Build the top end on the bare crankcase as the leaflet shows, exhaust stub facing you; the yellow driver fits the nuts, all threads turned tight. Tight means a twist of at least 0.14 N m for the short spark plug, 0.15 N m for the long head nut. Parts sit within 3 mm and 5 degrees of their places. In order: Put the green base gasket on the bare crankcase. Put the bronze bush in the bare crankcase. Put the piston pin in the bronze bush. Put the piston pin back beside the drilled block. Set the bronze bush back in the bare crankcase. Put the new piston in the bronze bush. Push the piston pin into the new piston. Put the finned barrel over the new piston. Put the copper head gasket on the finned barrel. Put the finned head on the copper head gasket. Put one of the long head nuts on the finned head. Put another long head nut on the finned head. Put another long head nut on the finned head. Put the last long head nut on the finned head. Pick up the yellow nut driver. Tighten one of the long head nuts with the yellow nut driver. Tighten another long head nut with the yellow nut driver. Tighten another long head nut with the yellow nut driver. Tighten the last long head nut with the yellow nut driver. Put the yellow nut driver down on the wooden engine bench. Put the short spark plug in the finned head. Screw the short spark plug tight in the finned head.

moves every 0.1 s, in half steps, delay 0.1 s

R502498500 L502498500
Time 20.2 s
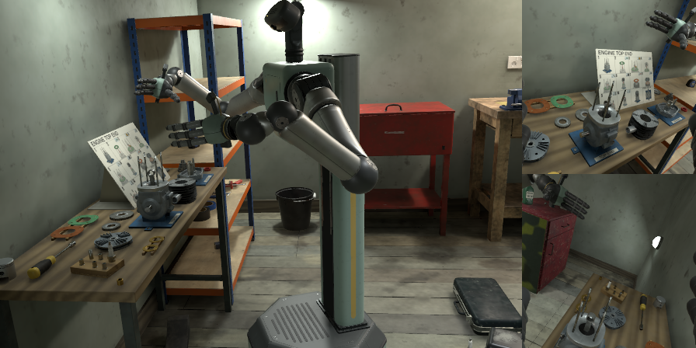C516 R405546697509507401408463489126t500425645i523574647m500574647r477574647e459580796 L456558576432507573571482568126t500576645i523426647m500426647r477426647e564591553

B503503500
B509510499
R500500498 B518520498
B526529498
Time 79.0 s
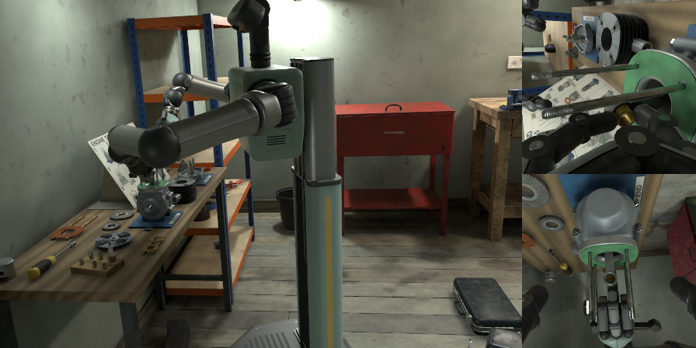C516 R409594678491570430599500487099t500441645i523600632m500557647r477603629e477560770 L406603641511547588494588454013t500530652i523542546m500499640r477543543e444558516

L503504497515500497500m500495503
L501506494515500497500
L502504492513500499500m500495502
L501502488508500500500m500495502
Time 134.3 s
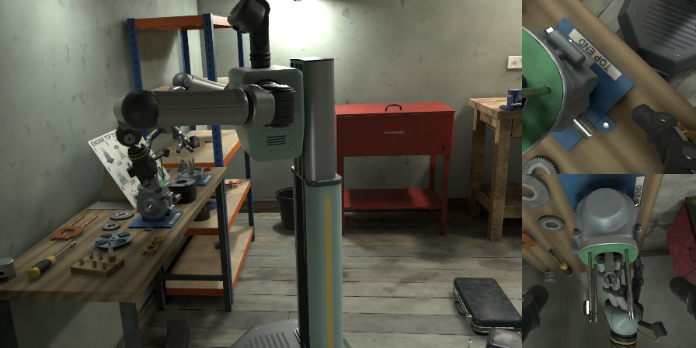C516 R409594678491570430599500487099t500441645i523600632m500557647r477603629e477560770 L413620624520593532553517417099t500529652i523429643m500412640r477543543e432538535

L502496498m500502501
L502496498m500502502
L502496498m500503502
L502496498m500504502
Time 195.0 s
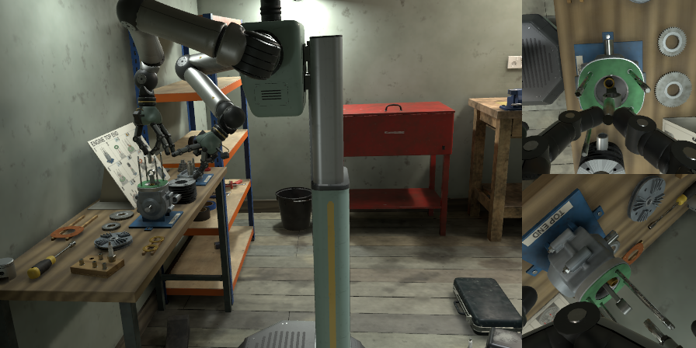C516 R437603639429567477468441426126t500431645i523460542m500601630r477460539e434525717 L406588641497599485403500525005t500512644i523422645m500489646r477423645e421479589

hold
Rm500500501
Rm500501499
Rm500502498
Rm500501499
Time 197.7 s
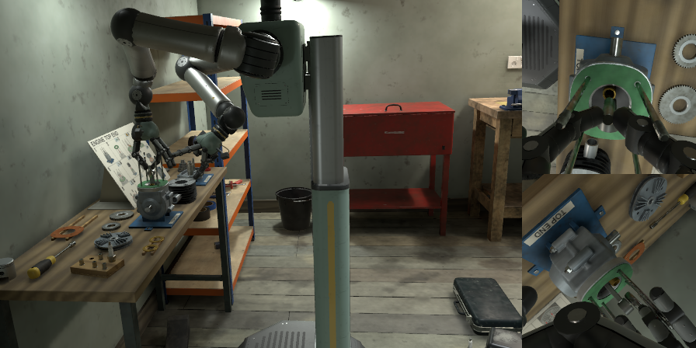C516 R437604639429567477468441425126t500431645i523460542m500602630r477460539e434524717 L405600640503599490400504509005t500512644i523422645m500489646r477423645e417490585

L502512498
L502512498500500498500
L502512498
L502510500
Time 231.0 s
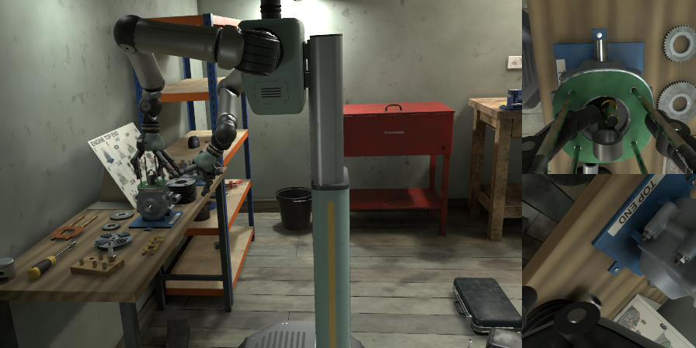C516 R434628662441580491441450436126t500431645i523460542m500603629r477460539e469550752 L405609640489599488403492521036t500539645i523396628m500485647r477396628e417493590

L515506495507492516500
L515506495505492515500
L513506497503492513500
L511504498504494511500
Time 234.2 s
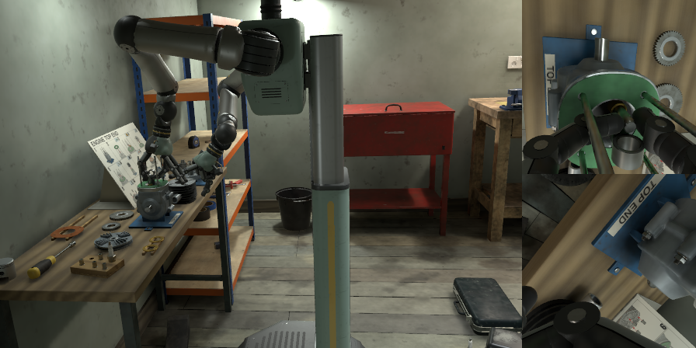C516 R434628662441580491441450436126t500431645i523460542m500605627r477460539e469550752 L408611640475596491404476513006t500527647i523394626m500503638r477396628e417493590

Lt500490498m500502499
Lm500503499
Lm500504498
Lt500492498
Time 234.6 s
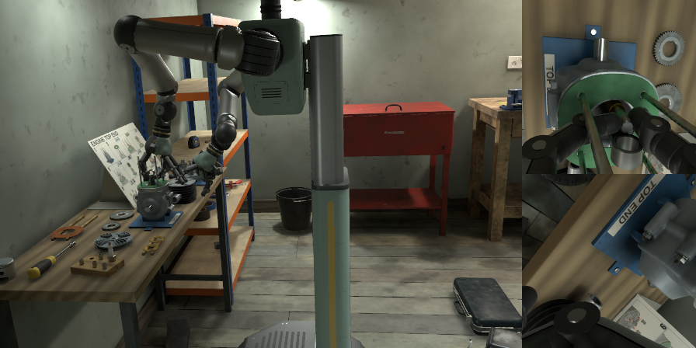C516 R434628662441580491441450436126t500431645i523460542m500605627r477460539e469550752 L408611639475596491404476513005t500525647i523394626m500502638r477396628e417493590

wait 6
Li500501501m500503499
Lm500505498
Li500501501m500507497
Li500501501m500508496
Li500501501m500509496
Lm500509495
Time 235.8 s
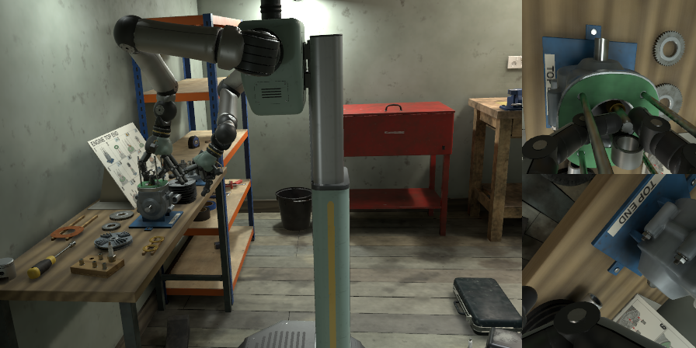C516 R434628662441580491441450436126t500431645i523460542m500605627r477460539e469550752 L408611639475596491404476512005t500525647i523395627m500502638r477396628e417493590

Lm500510493
hold
hold
Lm500509494
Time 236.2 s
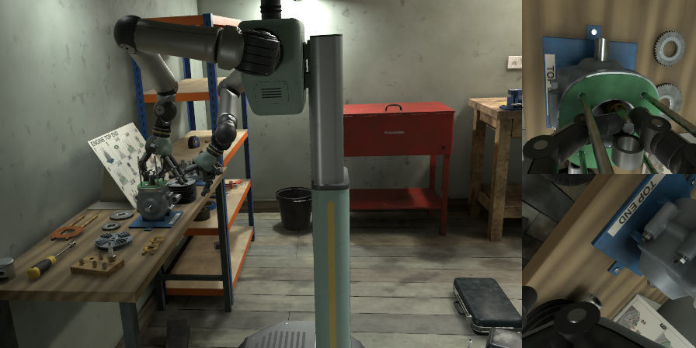C516 R434628662441580491441450436126t500431645i523460542m500605627r477460539e469550752 L408611639475596491404476513004t500525647i523396627m500503638r477396628e417493590

hold
hold
hold
hold
hold
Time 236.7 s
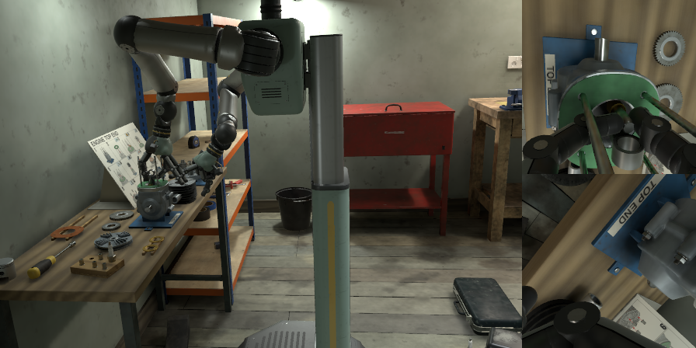C516 R434628662441580491441450436126t500431645i523460542m500605627r477460539e469550752 L408611639475596491404476513004t500525647i523396627m500503638r477396628e417493590

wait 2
L500496498500502498500
L498494498501504494500
L497494497502504492500
L497494497500504490500
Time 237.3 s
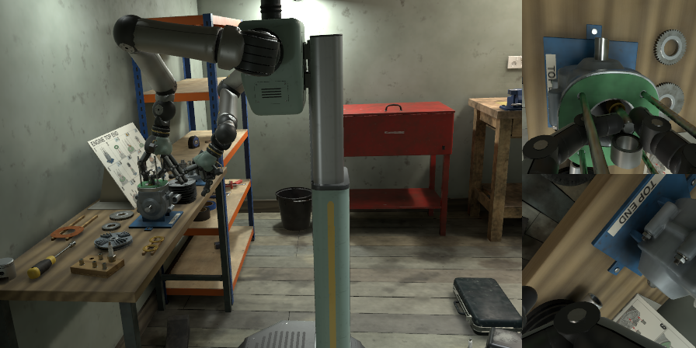C516 R434628662441580491441450436126t500431645i523460542m500605627r477460539e469550752 L407610640478597492403479514004t500525647i523396627m500503638r477396628e417493588

L496496499501502488500
L496496499501500488500
L497496497501502488500
L496494499501502488500
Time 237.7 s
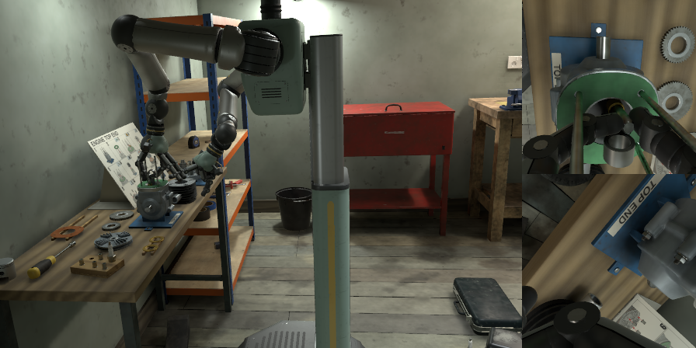C516 R434628662441580491441450436126t500431645i523460542m500605627r477460539e469550752 L406610640486599493402487516004t500525647i523396627m500503638r477396628e416493586

L496494499501502488500
L498496498500500490500
L498498498499500494500
hold
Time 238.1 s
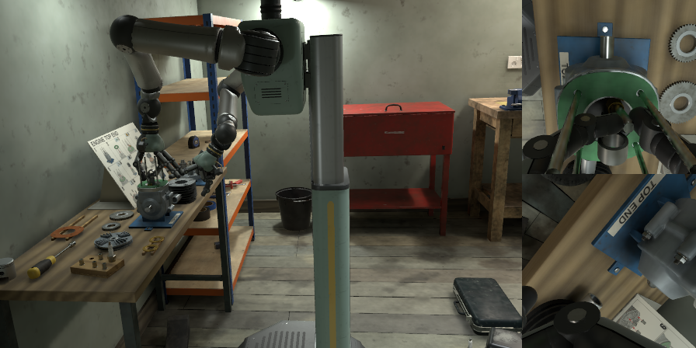C516 R434628662441580491441450436126t500431645i523460542m500605627r477460539e469550752 L406609640494600493401496516004t500525647i523396627m500503638r477396628e416494585

hold
hold
hold
hold
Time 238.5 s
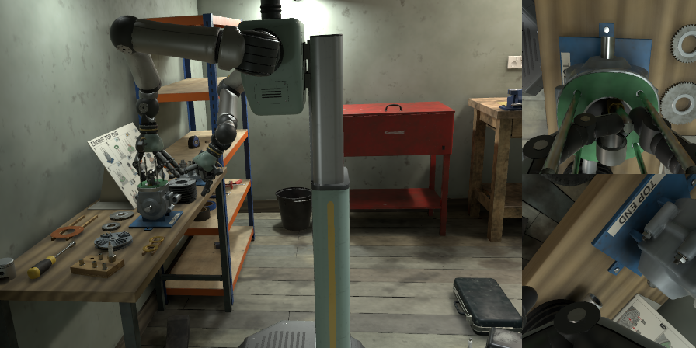C516 R434627662441580491441450436126t500431645i523460542m500605627r477460539e469550752 L405609640495600493401496517004t500525647i523396627m500503638r477396628e416494585

R495498493
R484498488
R476500487
R468500487
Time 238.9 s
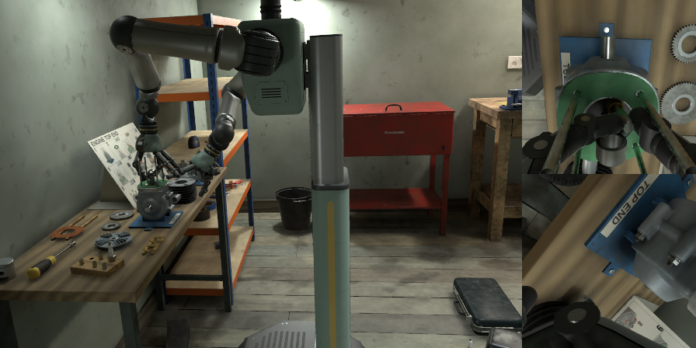C516 R431627660441580491441450436126t500431645i523460542m500605627r477460539e475557752 L406609640495600493401496517004t500525647i523396627m500503638r477396628e416494585

R468500487
R472502488 L500498498
R474502488
R478504489
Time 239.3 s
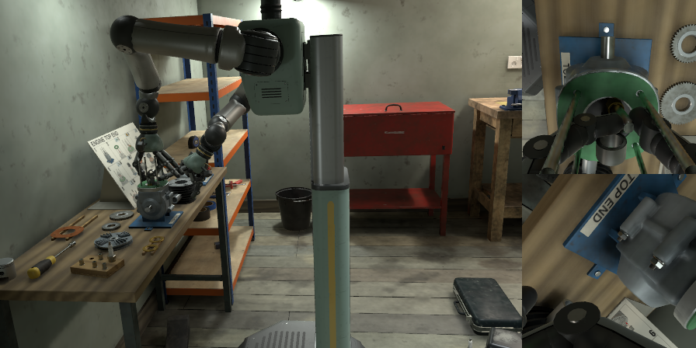C516 R424628658441580491441450436126t500431645i523460542m500605627r477460539e481565748 L405609640495600493401496517004t500525647i523396627m500503638r477396628e416494585

R483504492
R489504493
R497506495
R498506498
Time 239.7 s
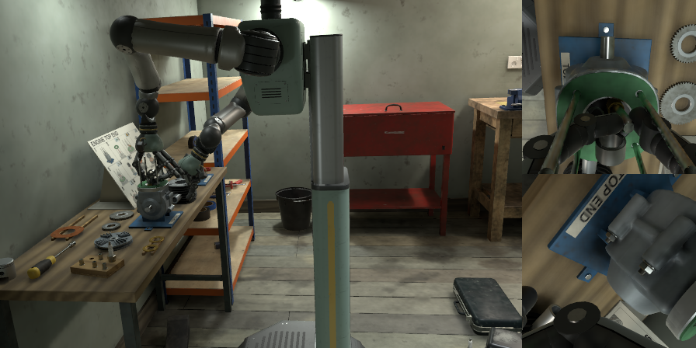C516 R421629657441580491441450436126t500431645i523460542m500605627r477460539e480567747 L405609640495600493401496517004t500525647i523396627m500503638r477396628e416494585

hold
R500500498
hold
hold
R502500498
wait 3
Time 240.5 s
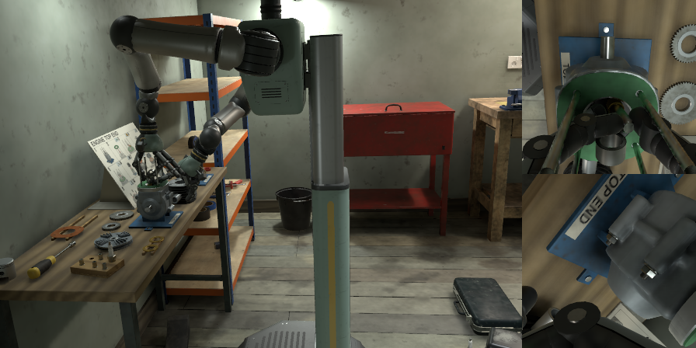C516 R421630657441580491441450436126t500431645i523460542m500605627r477460539e480566747 L405609640495600493401496517004t500525647i523396627m500503638r477396628e416494585

R500500498
R500502498
hold
R500502498
hold
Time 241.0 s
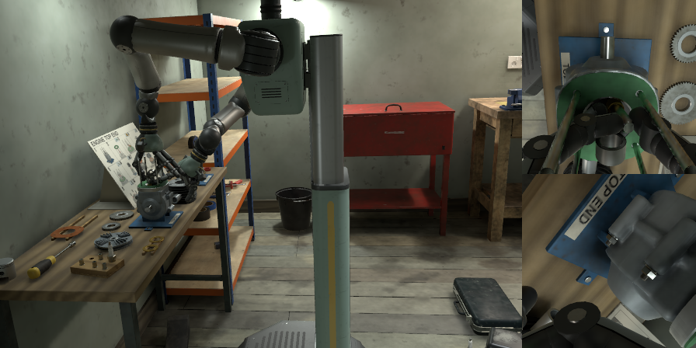C516 R420631656441580491441450436126t500431645i523460542m500605627r477460539e480566746 L405609640495600493401496517004t500525647i523396627m500503638r477396628e416494585

R500500500
hold
hold
Rm500501499
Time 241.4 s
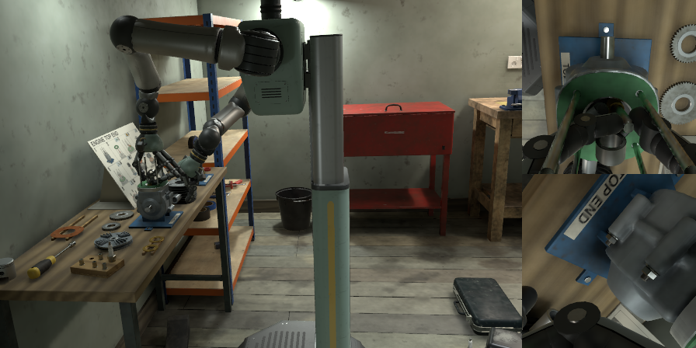C516 R420631657441580491441450436126t500431645i523460542m500605627r477460539e480566747 L405609640495600493401496517004t500525647i523396627m500503638r477396628e416494585

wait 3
R500500498 L504498499
R500502498
R501502496m500502498e492496498 L505498497
Rm500502497e494496499
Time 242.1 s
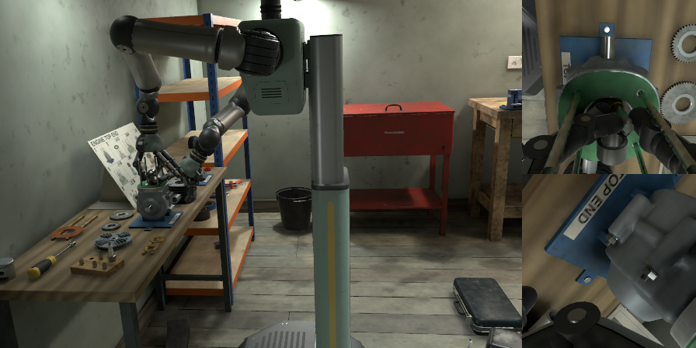C516 R420631657441580491441450436126t500431645i523460542m500605627r477460539e479566746 L406609640495600493401496517004t500525647i523396627m500503638r477396628e416494585

Rm500502497
Rm500502497
Rm500503497
Rm500503497
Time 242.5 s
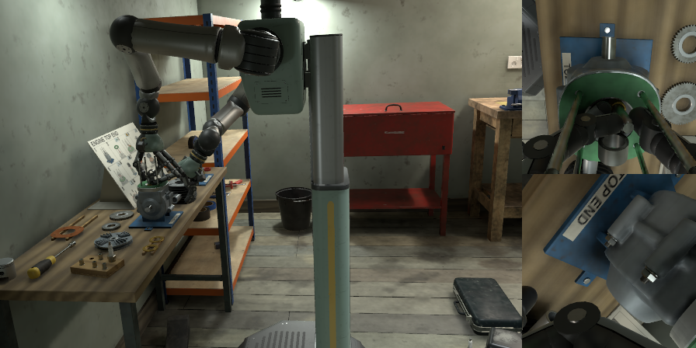C516 R420631656441580491442450436126t500431645i523460542m500605627r477460539e478565746 L406609639495600493401496517004t500525647i523396627m500503638r477396628e416494585

hold
Rm500502498
hold
Rm500498502
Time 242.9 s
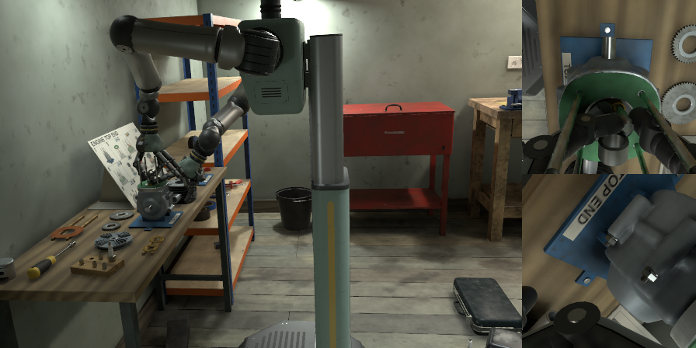C516 R420631656441580491441450436126t500431645i523460542m500608624r477460539e479566746 L406609639495600493401496517004t500525647i523396627m500503638r477396628e416494585

R504498499m500497503
R506498499m500497503
R506500499m500495505
R504502499
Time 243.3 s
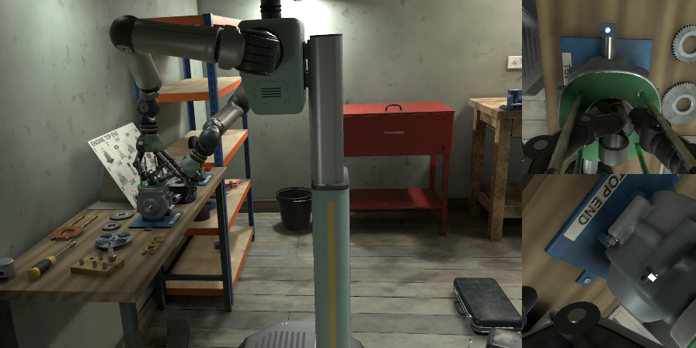C516 R420631656441580491441450436126t500431645i523460542m500606626r477460539e479565747 L406609639495600493401496517004t500525647i523396627m500503638r477396628e416494585

Rm500497502
R502502498m500501498
Rm500502497
R502502498m500501499
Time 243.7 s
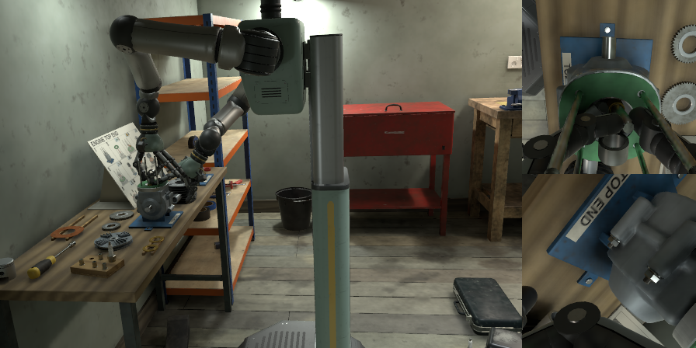C516 R421631657441580491441450436126t500431645i523460542m500603628r477460539e478565747 L406609639495600493401496517004t500525647i523396627m500503638r477396628e416494585

R502502498m500499502
Rm500498503
R502502498m500498503
R502500498m500495504
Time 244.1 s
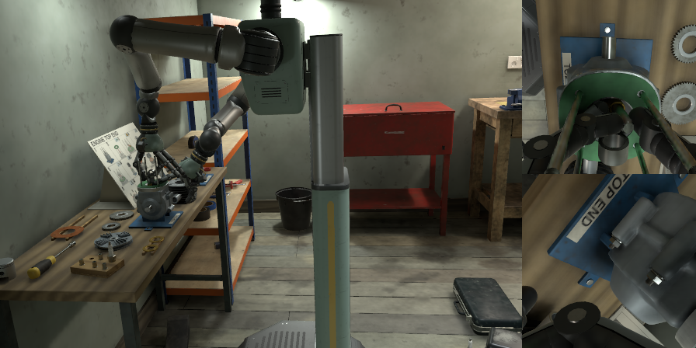C516 R421632656441580491441450437126t500431645i523460542m500604628r477460539e478565747 L406609639495600493401496517004t500525647i523396627m500503638r477396628e416494585

Rm500499501
Rm500503497
Rm500503497
hold
